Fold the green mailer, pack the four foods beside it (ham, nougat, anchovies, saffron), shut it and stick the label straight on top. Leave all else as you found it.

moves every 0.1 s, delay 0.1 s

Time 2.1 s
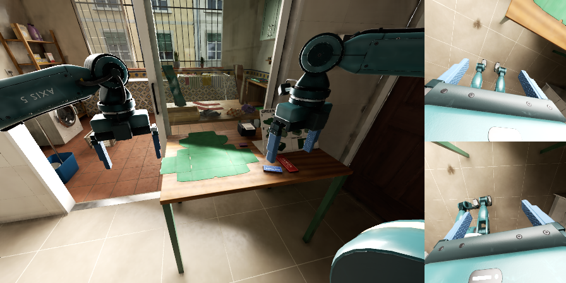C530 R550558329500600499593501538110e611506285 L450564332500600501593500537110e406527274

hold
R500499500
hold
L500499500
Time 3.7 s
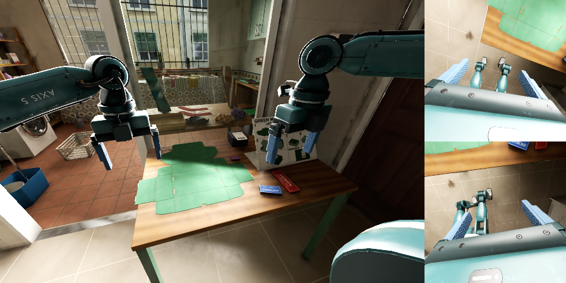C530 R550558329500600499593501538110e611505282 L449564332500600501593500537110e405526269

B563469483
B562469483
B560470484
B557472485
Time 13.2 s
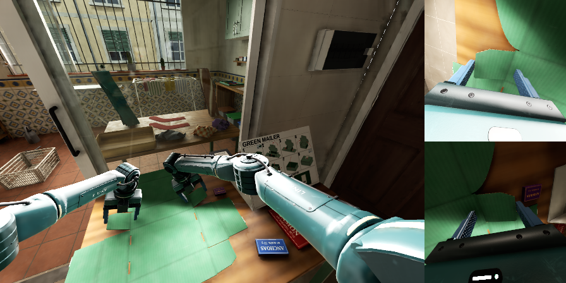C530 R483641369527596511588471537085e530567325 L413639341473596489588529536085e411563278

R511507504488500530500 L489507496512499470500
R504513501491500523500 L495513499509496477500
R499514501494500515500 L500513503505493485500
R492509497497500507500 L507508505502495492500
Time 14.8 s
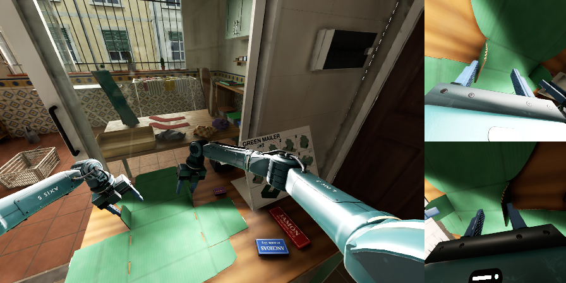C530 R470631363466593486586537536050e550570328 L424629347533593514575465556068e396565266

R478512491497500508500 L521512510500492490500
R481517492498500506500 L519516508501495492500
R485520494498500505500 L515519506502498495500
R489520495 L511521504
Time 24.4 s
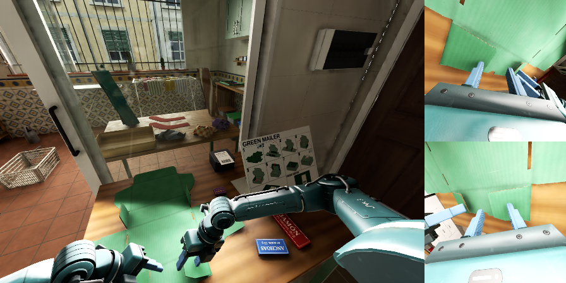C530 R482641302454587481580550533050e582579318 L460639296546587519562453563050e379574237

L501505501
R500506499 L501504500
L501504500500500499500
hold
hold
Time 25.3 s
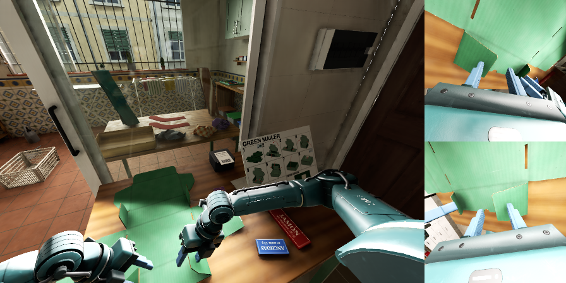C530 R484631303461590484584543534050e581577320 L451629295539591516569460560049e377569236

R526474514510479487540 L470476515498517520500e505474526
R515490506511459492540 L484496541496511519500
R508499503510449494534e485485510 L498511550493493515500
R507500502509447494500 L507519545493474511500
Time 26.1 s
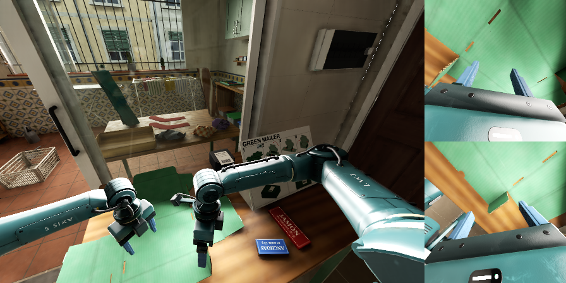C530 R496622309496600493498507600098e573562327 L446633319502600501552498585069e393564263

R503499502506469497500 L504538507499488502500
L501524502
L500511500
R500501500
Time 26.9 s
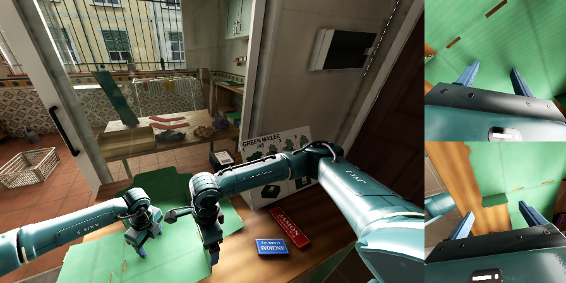C530 R497623310500600500462500593098e570560329 L448646323500600500539500592069e400571268

R498521498
R499529500e497511498
R500533501
R500530501500500500470
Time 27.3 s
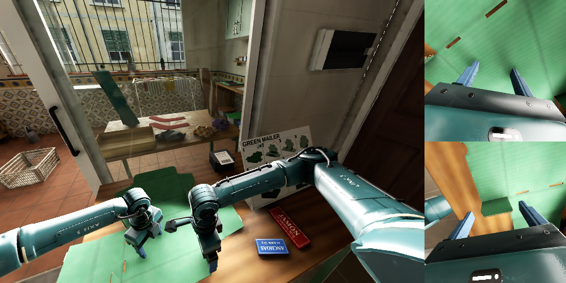C530 R497632309500600500463500593098e568564328 L448646323500600500539500592069e400571268

R500519501
hold
hold
hold
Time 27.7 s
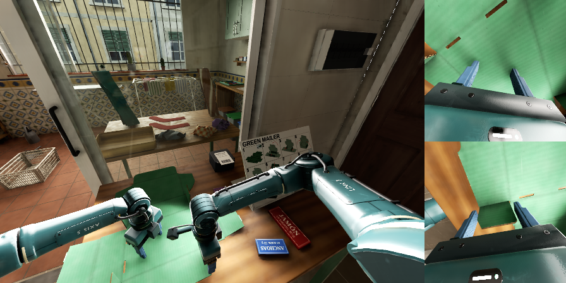C530 R497639309500600500463501593074e568568327 L448646323500600500539500592069e400571268

hold
R499500502499500499500
R498497506489500495496
R497494511477500491500
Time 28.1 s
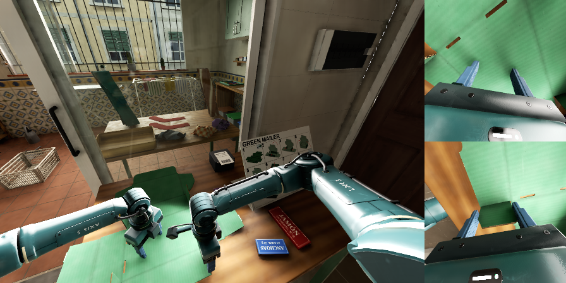C530 R497639309502600496463504593072e567568327 L447646323500600500539500592069e400571268

R495493514471501489500
R494494514470501488500
R494496514470501488500
R494497514472502489518
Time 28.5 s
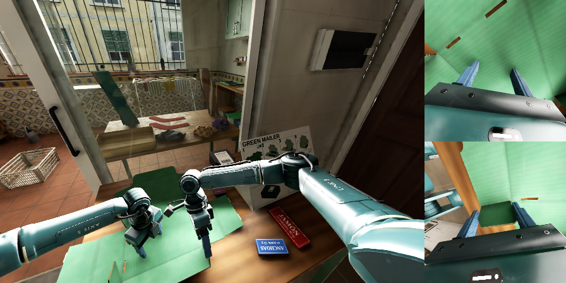C530 R495635314519587455467549581072e559569328 L447646323500600501538500592069e400571268

R495500510483502493500
R497501506494501498500
R498502505498500499500
R497503508500500500500
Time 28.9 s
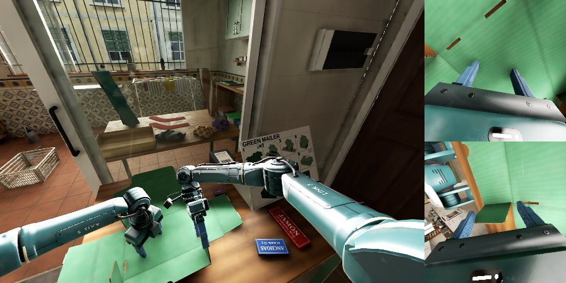C530 R493635317525573437473568568091e547572327 L447646323500600501538500592070e401571268

R494498517515500506500
R490489527534500513500e532470510
R488483532542500517500
R487485533539500516500
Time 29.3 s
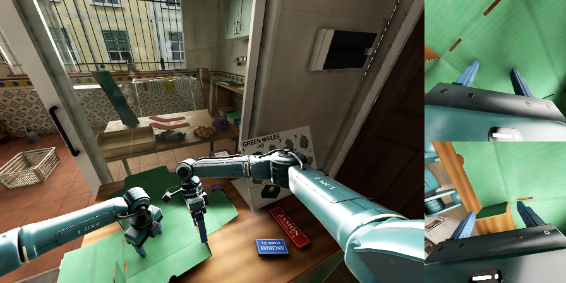C530 R490632324516591461466542584090e551567329 L447646323500600501538500592069e400571268

R487491531529500512500
R489498527519500508500
R492503521511500504500
R495506515 L500506497499501500466
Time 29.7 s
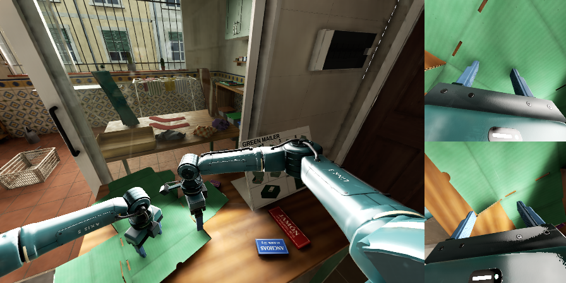C530 R486628335501600497463504593090e559560330 L447646323500600501538500592069e401571268

R497505509 L499490495
L497464492
R499501501501500501500 L496443493500498498500
L499439489500495496500
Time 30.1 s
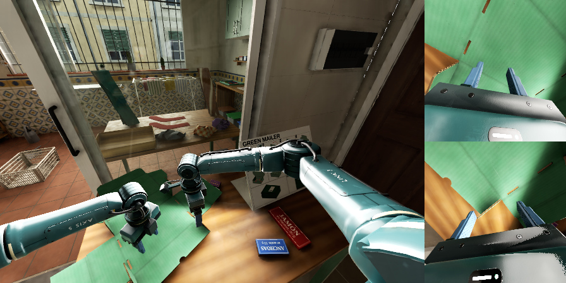C530 R485630338501600499463501593090e558560330 L447636321500600500539500592047e398568267

L505454485500487490500
L513474480499477482500
L518490477499471478500
L520496478499469476500
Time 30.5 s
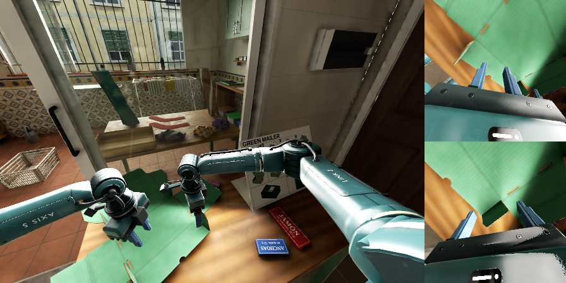C530 R485630338500600499463501593090e558561330 L450620314519598502515495599035e389562260

L521501480499468476500
L521507482499469476500e484518463
L520523490499477482500
L518543502499489491464
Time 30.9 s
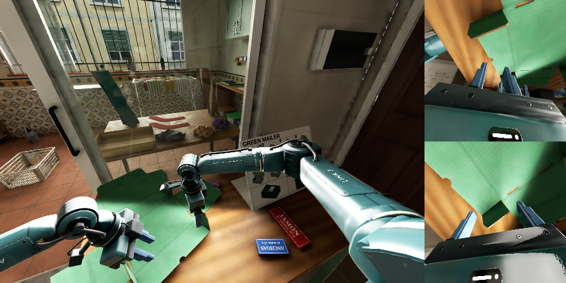C530 R485630338500600500463501593090e558560330 L459622306546587517469498595035e381569245

L514542507
L506521504500499500500
hold
L499500499
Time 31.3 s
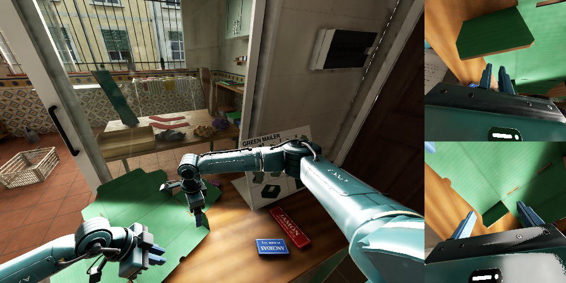C530 R485630338500600500463501593090e558560330 L464634307549585519463500593011e384578244

L500501500
hold
hold
R500499500500500500508 L499500502500500500540
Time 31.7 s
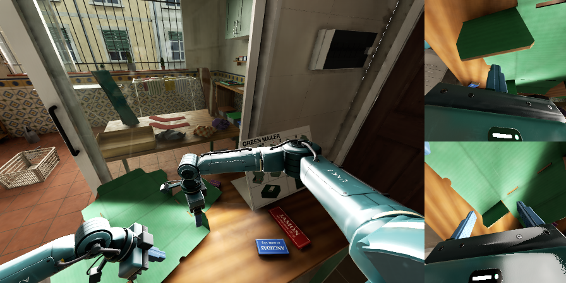C530 R485630338500600500463501593090e558560330 L463634307549585520463500593000e384578244

R500490500 L495500515500495500540
R501481500500498500500 L490500529500490500540
R504483501496489498500e499487502 L488500536500488500540
R509491503493478495500 L488501537500488500540
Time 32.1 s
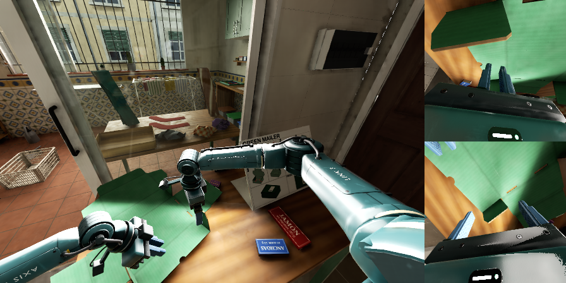C530 R485625338500600499460501592098e559559330 L461635316547585524454500589022e385578246

R511496504491472493500 L488501537500488500540
R511498503491473494500 L488501536501487500540
R507503502495483496500 L488500536501487501540
R504511500 L488502536500488501540
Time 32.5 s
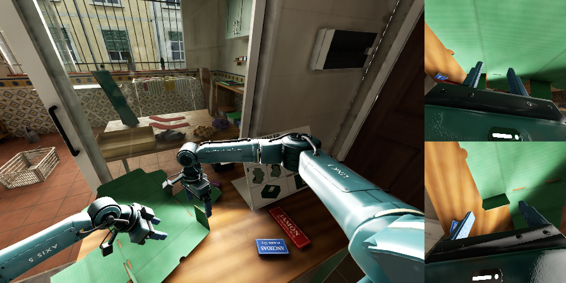C530 R490623340511599489430515570098e557556331 L455635331542585532439500579058e389579252

R503520498500499500500 L489508533500489500537
R503526497 L490515528500491500500
R503528497 L493519517500495500500
R503525497500500500470 L497519508
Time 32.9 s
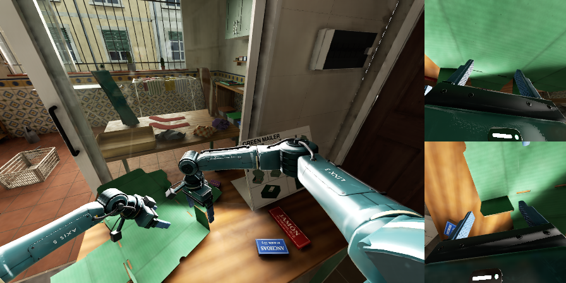C530 R491632339511599489428516568098e556560330 L451639344537585537428501570094e395580258

R502516498 L498517503
R501506498 L500512501
R502500492500504500500 L503506497501503500500
R505500484500507500500 L507505492500507500500
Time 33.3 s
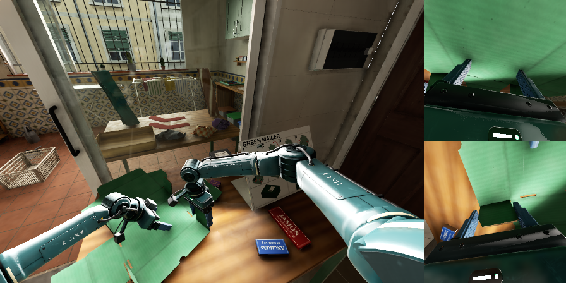C530 R491638338511599489429516568073e556563330 L450644346537585538428500569100e398583259

R507501475500511500500e513499499 L512504489499511500500
R508501469500513500500e514499499 L514504486499514500500
R508501466499514500500 L515504484499515499500
R507501467499514500500 L515504484499514499500
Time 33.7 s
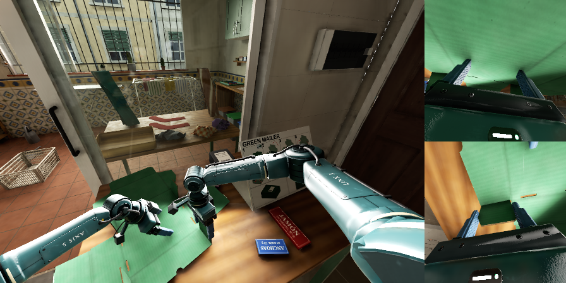C530 R495637327510599488442515580072e561563329 L455644342542585533440499580100e398583259

R506501468499513500500 L515504484499514500500
R505501470499512500500 L514504485498513500500
R503501476498510500500 L511504487498511500500
R502501482498507500500 L509504489499509500500
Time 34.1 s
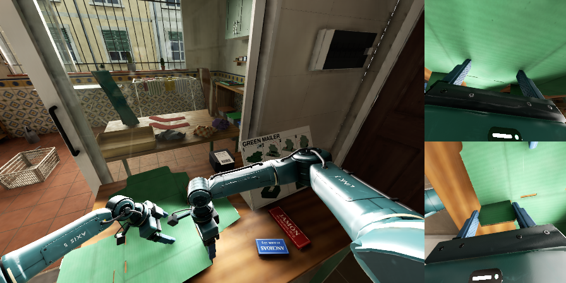C530 R497637314507599487458515590072e566565328 L460644336548585524457499590100e398583259

R501501489499504500500
R500501496499501500500 L503504496
hold
hold
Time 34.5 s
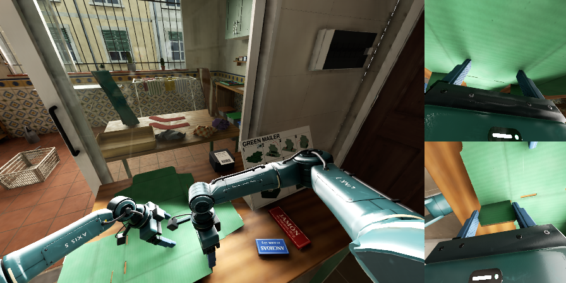C530 R497637310506599486463515592072e567566328 L462645334549585521462499592100e398583259

R498499503491499497500 L501506498
R496497507483499493500 L501509498
R495497510477499491500
R495497511475499490500
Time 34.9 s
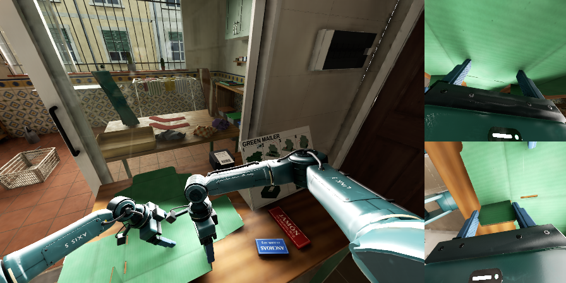C530 R496636312513595470464533588072e564566329 L462645334549584521462499592100e398584259

R495499512474499490500
R495500512476500491518
R496502509485500495500
R497503506494500498500
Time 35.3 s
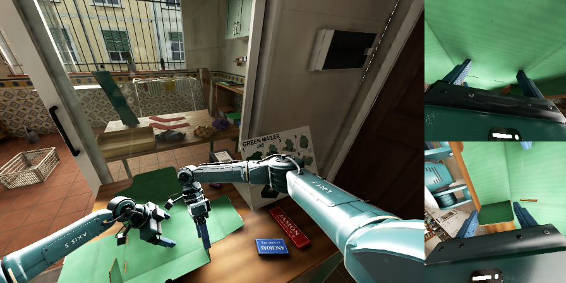C530 R495635316525575439471566570081e550571328 L462645334549584521462499592100e398584259

R498503506497500499500
R497502509500500501500e493496501
R493496519517499507500
R489489529536500514500
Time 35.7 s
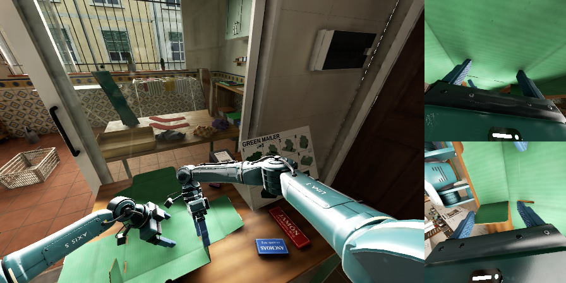C530 R494635319526574438471567568091e546572328 L462645334549584521462499592100e398584259

R487486535542500518500
R485487536538500517500
R486494533529500513500
R489501527519500508500
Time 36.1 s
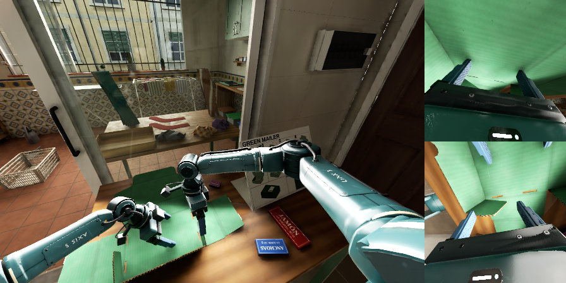C530 R488628331506599487462514591090e558561331 L462645335549584521462499592100e398584259

R493506520510500504500
R496508513505499502500e497497501
R498507508e499499500
Re499501500
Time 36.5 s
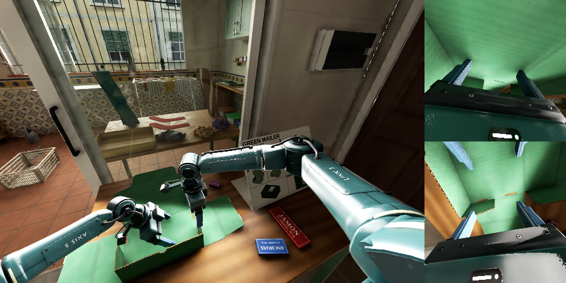C530 R485628338500600499461501592090e559559331 L462645334549584521462499592100e398584259

R501505503501500500500
hold
hold
L497485494498500500460
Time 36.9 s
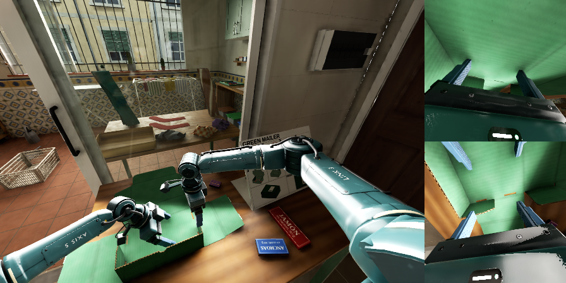C530 R485629338500600498461502592090e558558331 L462645334549584521462499592100e398584259

L492461489498500500460
L490442489500500500460
L491444484500500500460
L496459469500500500460e476478482
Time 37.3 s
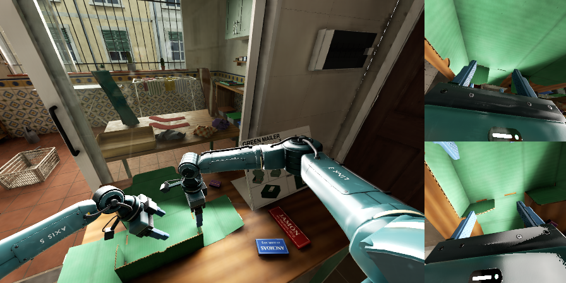C530 R485629338500600498461502592090e558558331 L459628330549585521462500592074e392578257

L501478453499500500466
L507497447499500500500
L510512453
L513533475
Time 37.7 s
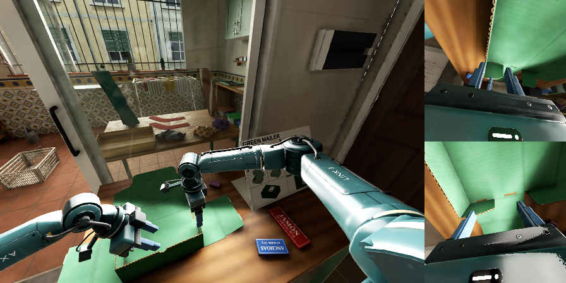C530 R485629338500600498461502592090e558558331 L460621311549585521461499592038e383572247

L513546497499500500464
L509534505
L503512503
L500501501
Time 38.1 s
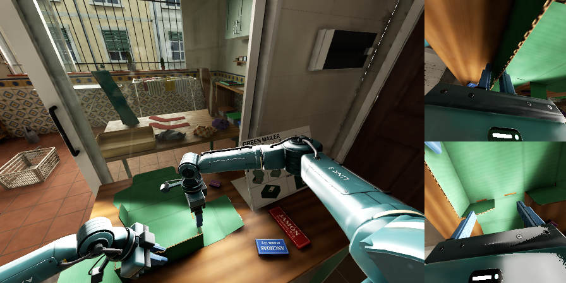C530 R485629337500600498461502592090e558558330 L464635308549585520461500592013e385579244

hold
hold
hold
hold
R499488504 L500505500
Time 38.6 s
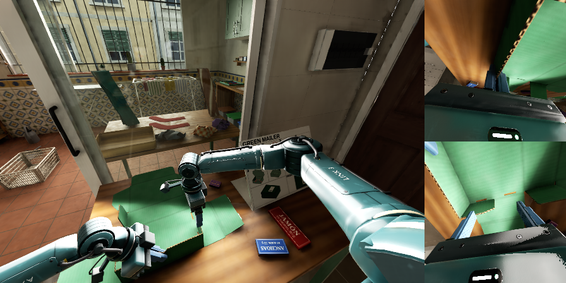C530 R485629338501600498461502592090e558558331 L464635308549585520461500592002e385579245

R497473509 L500508500
R489476525 L500509500
R483492541501499500508
R479500549
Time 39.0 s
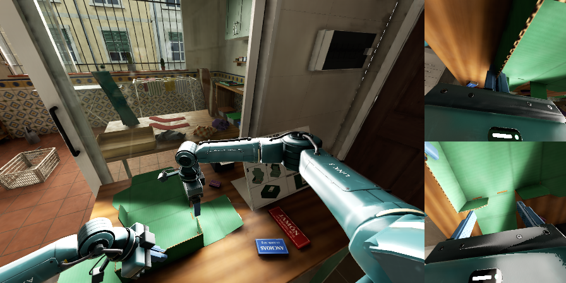C530 R482621345500600499461501592090e557555332 L464635309548585521461500592002e385579245

R479503549500499500500
R482515541
R487529531
R493543518501499500500e476518492
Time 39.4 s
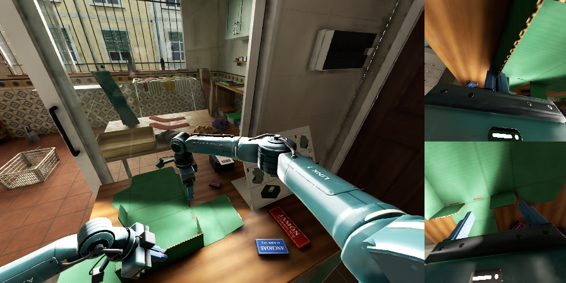C530 R474625363500600499460501592098e542557330 L464635308548585521461500592002e385579245

R497547507501499500470
R499532502
R500513501
hold
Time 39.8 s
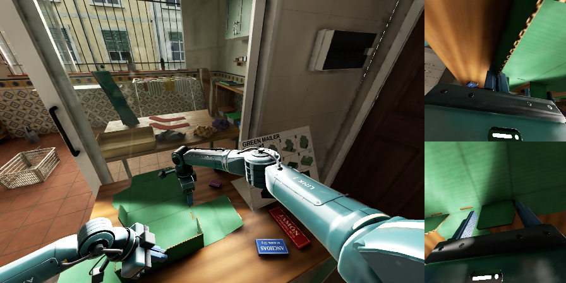C530 R473640366501600499460501592081e534565327 L464635308548585521461500592002e385579245

R500501500
hold
R500501498501500500500
R501499497508500503500
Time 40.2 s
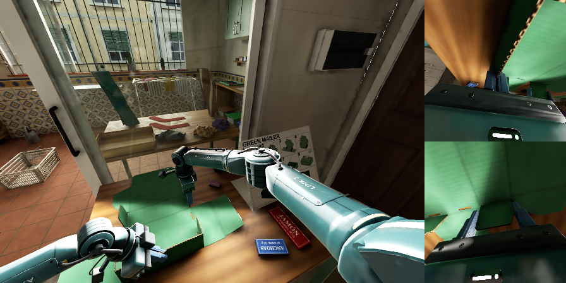C530 R473640366500600501460499592072e534565327 L464635308549585521461500592002e385579245

R502497494515500507500
R504496492520500509500
R505497490524499511500
R506498487526499511518
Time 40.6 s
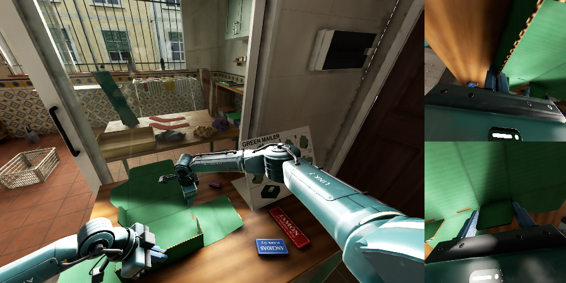C530 R474638364490596526462472588072e547563330 L464635308549585521461500592002e385579245

R506502485523499510500
R505505485517498508500e519509497
R503503489512498506500e511506498
R503500490
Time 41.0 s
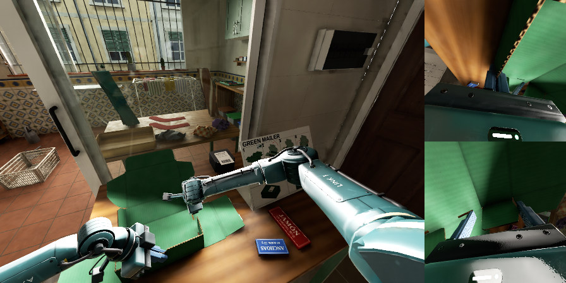C530 R476637359477581554467441574090e559565329 L464635308549585520462500592002e385579245

R506494487490500496500
R509488482475501489500
R510486477467501486500
R510487473466500486500
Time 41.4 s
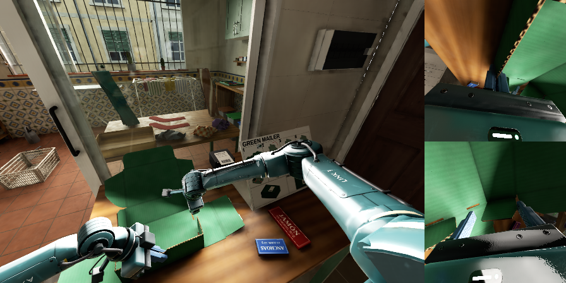C530 R479632355484591539464458583091e560560330 L464634308549585520461500592002e385579245

R511490469469499487500
R513495468474499489500
R512503471481500492500
R511508476487500494500
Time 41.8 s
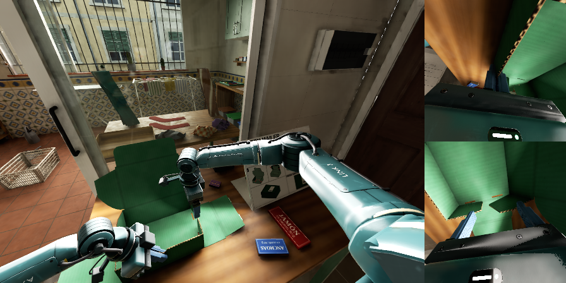C530 R483626343499600502460497591090e556556331 L464634308549585520461500592002e385579245

R509511482491500496500 L499509501500500500500
R506512488
R504512493500500500500e502500500
R502512498504500501490e503499500
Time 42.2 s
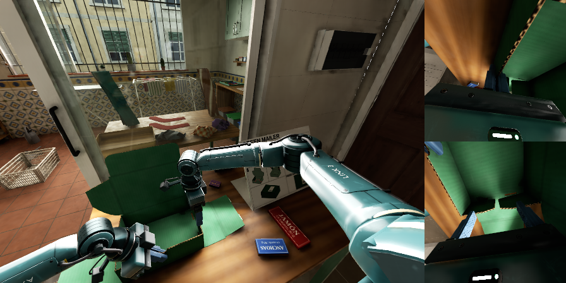C530 R485627337502600495460505591089e557557331 L464635308549585521461500592002e385579245

R500511502503500501500e503504499
R500509504e500506499
Re497503500
hold
